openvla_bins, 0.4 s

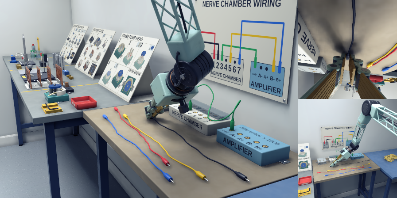R 11 48 1232, -34 41 85, -90 12 -42, 10. Camera 405, -1 -96 -27

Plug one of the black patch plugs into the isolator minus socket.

130 98 125 126 127 89 1
